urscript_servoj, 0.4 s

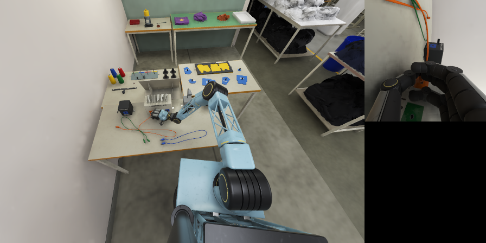R joints -5 89 31 85 -72 -46 -5, 673 572 64, 19 96 -22, 5 21 98, 2, tips 0 -26 180, 30 -18 147, 0 0 168, -30 -22 139. Torso joints 706. Base. Camera 9 210 1043, 53 5 -85, 9 -100 0
servoj([-0.0866, 1.5607, 0.5414, 1.4913, -1.2617, -0.8066, -0.0826])
rq_move(252)
set_thumb([0.000, -0.026, 0.180])
set_index([0.030, -0.018, 0.147])
set_middle([0.000, 0.000, 0.168])
set_ring([-0.030, -0.022, 0.139])
set_torso([0.706])
set_base([0.000, 0.000, 0.0000])

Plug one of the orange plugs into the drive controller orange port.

servoj([-0.0877, 1.5605, 0.5396, 1.4815, -1.2694, -0.8055, -0.0697])
rq_move(255)
set_thumb([0.000, -0.009, 0.174])
set_index([0.030, -0.018, 0.148])
set_middle([0.000, -0.016, 0.158])
set_base([0.000, 0.000, -0.0002])
